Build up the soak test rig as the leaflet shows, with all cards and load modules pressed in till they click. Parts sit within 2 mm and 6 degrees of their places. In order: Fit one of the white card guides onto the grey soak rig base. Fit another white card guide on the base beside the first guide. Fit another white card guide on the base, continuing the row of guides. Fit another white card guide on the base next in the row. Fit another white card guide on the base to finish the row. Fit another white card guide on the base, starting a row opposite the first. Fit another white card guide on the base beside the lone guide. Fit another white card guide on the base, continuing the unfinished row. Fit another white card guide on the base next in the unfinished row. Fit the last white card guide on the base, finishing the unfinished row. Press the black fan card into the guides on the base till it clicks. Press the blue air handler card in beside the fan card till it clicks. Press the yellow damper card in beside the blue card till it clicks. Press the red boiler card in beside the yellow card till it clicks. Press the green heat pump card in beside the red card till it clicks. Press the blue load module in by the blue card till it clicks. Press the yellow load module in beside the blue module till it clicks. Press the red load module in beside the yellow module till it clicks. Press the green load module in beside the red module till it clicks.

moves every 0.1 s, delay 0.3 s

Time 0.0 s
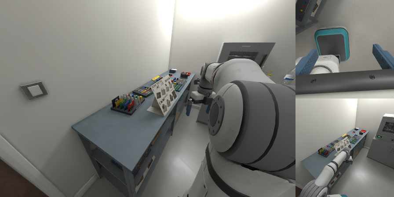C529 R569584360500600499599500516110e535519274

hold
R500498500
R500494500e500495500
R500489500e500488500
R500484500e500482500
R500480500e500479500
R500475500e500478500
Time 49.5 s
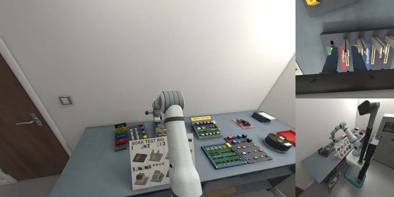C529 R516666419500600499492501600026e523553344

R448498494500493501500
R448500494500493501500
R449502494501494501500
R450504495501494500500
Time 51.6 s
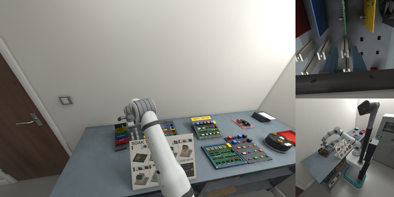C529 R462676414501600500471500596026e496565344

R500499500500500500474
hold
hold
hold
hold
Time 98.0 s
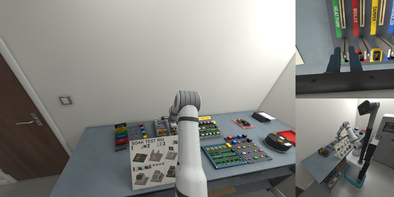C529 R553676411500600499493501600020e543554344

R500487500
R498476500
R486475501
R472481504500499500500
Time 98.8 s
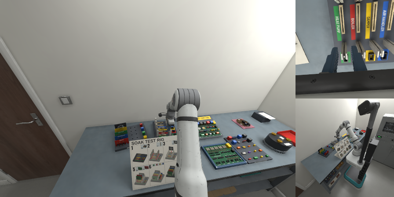C529 R545667412500600499492501600026e540550341

R442497508500497500500
R443497507500496500500
R443497507500496501500
R443498507501496501500
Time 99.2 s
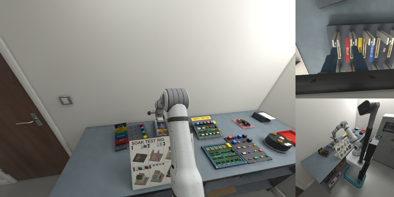C529 R518664416500600499488501599029e525550341

R443500507500497500500
R442500508500497500500
R442500508500496501500
R443500507501496501500
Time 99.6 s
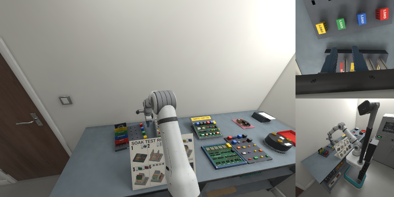C529 R497663418500600500482500598029e517553342

R443500507501496500500
R443501507500496500500
R443501507500497501500
R444501507500497501500
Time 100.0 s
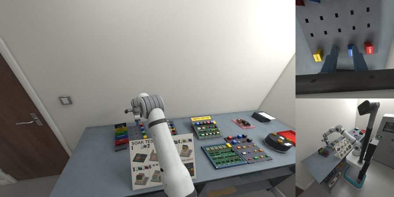C529 R470663422501600500477500597029e501562345

R445501507500497500500
R448503506500497500500
R459504505
R473503503501499501500
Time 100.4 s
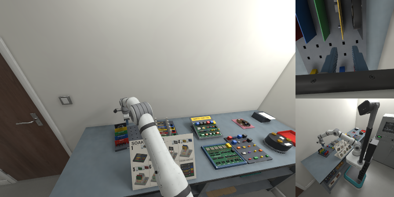C529 R449663425500600500473500596029e492571347

R487501502
hold
hold
R500500500
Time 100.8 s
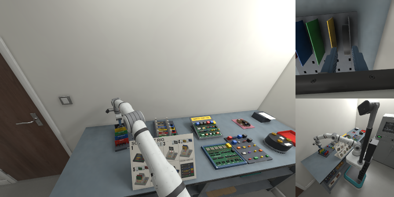C529 R434665426500600500470500596029e483586349

hold
R501503501
R502506503501500500500
R501511503
R500515501
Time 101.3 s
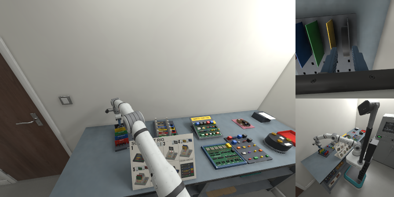C529 R434665427500600500470500596029e482587349

R500517500
R500516500
R500511499
R500506500
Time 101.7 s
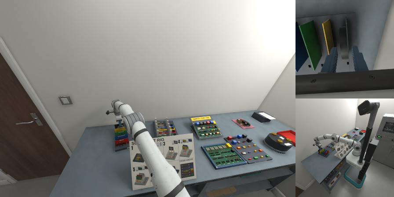C529 R434671428500600501470499596029e482590350

hold
hold
R500499499500500500471
hold
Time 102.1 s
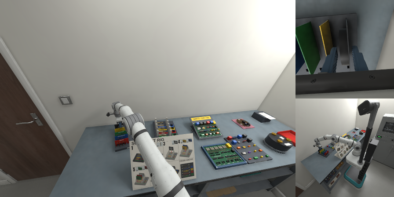C529 R434675428500600501470499596029e482591351

hold
R500500500
hold
hold
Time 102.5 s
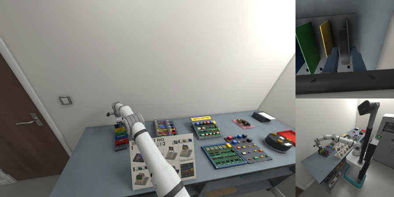C529 R434674427500600501470499596020e482591351

R501499500
R501491500
R501481500
R504469500
R510464501
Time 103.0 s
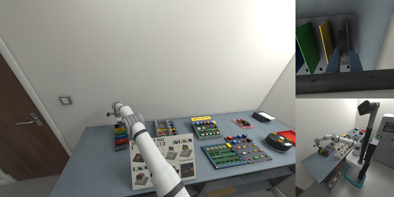C529 R434674428500600501470499596016e482591350

R524463505500501500500
R537466508500502500500
R545471509500503500500
R548477510500503500500
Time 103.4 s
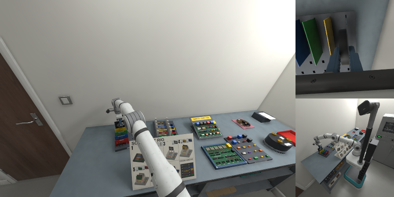C529 R437662428500600501470499596016e485583349

R550483510499503500500
R552486511499504500500
R553488511500504499500
R553490511500504499500
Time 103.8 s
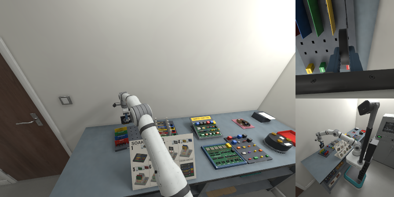C529 R456651432500600501474499597016e496572349

R552493510500504500500
R553494511500504500500
R553496511500504500500
R553498511500504500500
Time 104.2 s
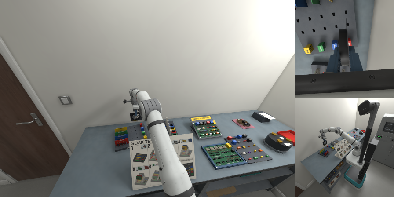C529 R478646437500600501480499598016e507567351

R553499511500503499500
R553499511500503499500
R553500511500504500500
R553501511500504500500
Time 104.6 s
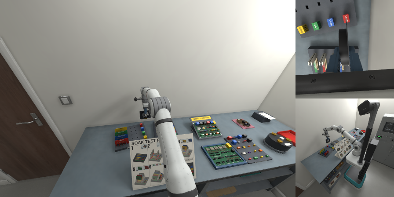C529 R500645442500600500486499599016e518566352

R551504510500503500500
R546507510500503500500
R534511507
R521512504
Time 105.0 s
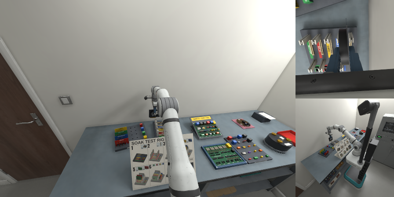C529 R519645446500600500490500600016e526568355

R509507501
R502502500
hold
hold
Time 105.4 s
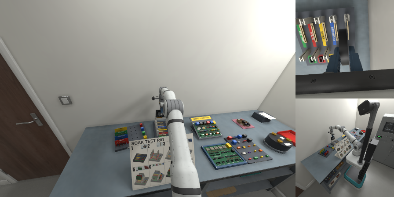C529 R534649449499600500493500600016e533573358

hold
R501501500499501499500
R501504501
R501508501
R500510501
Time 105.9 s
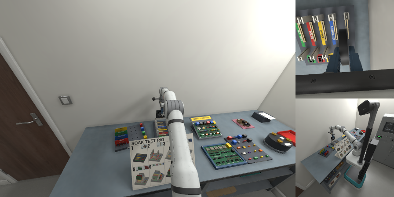C529 R535650450500600500493500600016e534574358

R500516500
R500522500
R500525500
R500523500
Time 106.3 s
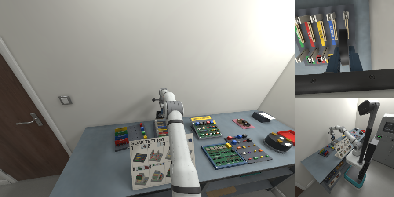C529 R535654450501600499494501600016e534576359

R500517500
R500512500
R500509499
R500510499
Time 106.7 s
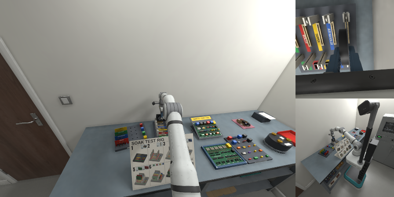C529 R535664450501600499494501600016e534580361

R500513500
R500516500
R500515500499500500500
hold
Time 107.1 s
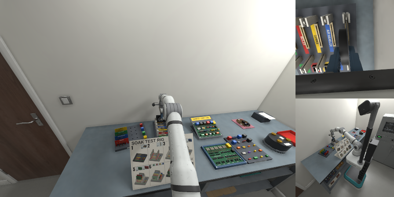C529 R535666450500600500494500600016e534580362

hold
R500505500
R500499500
R500498500
R500497499
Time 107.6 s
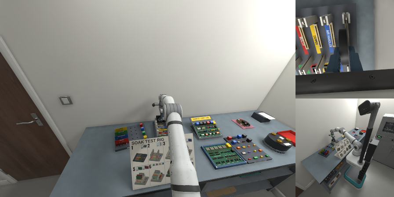C529 R535667451500600500494500600016e534581362

hold
hold
R500499499
hold
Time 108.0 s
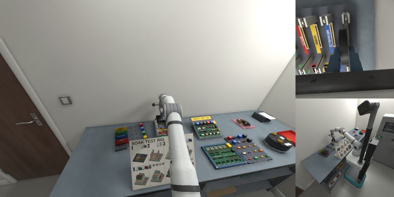C529 R535667450500600499494501600016e534581361

hold
hold
R500499499500500500513
hold
hold
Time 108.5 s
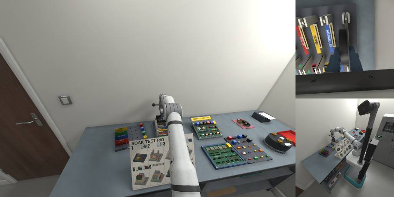C529 R535667450500600499494501600016e534581361

hold
R500499500
R500489500
R499476499
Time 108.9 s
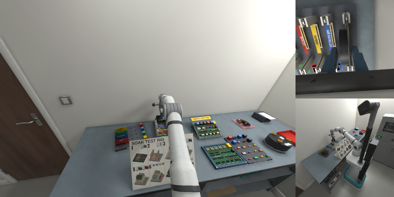C529 R535667450500600500494501600029e534580361

R490473494
R478479487500499500500
R464487480499498500500
R454491475500497500487
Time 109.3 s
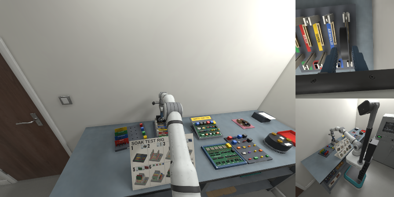C529 R535660450500600500494500600029e534578360

R449494472500496500500
R449496471500496500500
R449497471500496500500
R449498472500496500500
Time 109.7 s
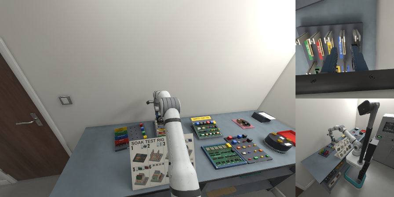C529 R519655441501600500490501600029e527567354

R448498471500496501500
R449499471499496501500
R449500472500496500500
R449502472500496500500
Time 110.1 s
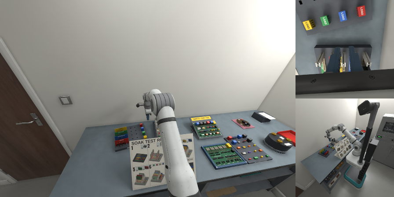C529 R495654427501600500484500599016e514557345

R449504472500496500500
R449506471500496501500
R449509472500496501500
R450511472500496500500
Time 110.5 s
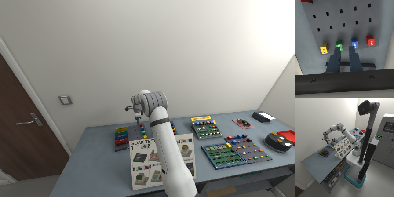C529 R476655417501600500479500598016e507554340

R453516473500496500500
R456521475500497501500
R468523482
R481521490500499500500
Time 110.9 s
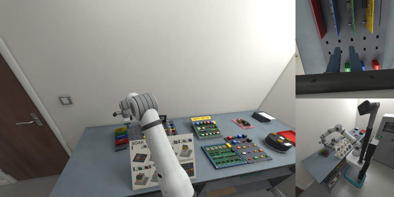C529 R455659405501600500473500596016e496553335

R492513496
hold
hold
hold
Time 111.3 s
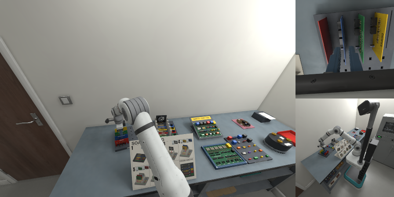C529 R443668398501600500471500596016e488557334

hold
hold
R500508499
R500516498500500501500
R500519498
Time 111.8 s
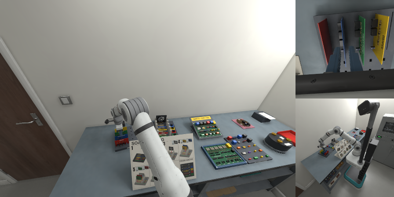C529 R443668398501600501471500596016e487558334

R501517500
R501511500
R500506500
R500502499
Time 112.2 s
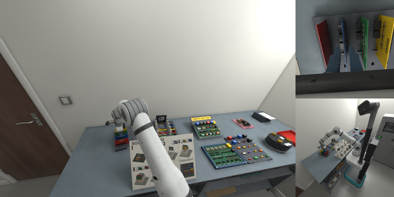C529 R443673398500600500471500596016e486560335

hold
hold
R500500500501500500484
hold
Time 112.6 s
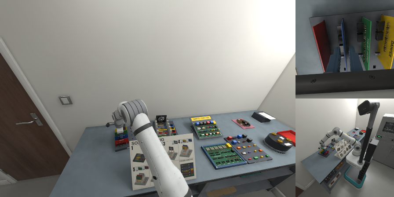C529 R443677398500600500471499596016e486562336

hold
hold
R500498499
R500490499
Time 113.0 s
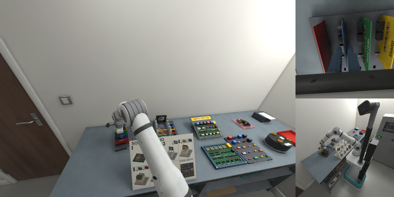C529 R443677398500600501471499596006e486561336

R501480500
R504470501
R510465504
R522464510499501500500
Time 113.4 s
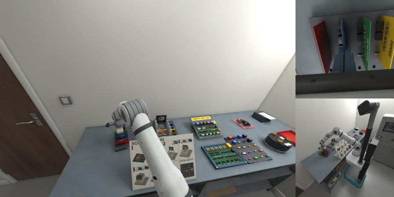C529 R443676397500600501471499596000e486561335

R533466515499502500500
R541472519500502500500
R545478520500503500500
R547483521500503499500
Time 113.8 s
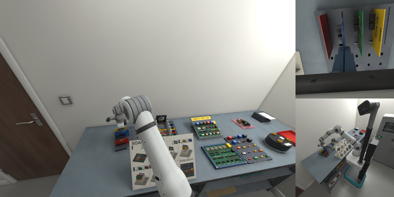C529 R448662400500600501471499596000e491554333

R547485523500504500500
R548488522500504500500
R549491522500504500500
R549493523500504499500
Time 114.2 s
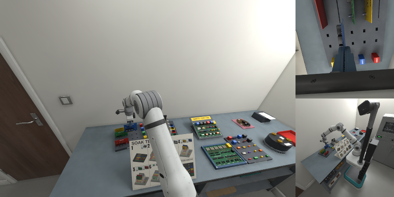C529 R466652408500600501475499597000e501549334

R549495523500504499500
R549497523500504500500
R549498522500504500500
R549498523500504500500
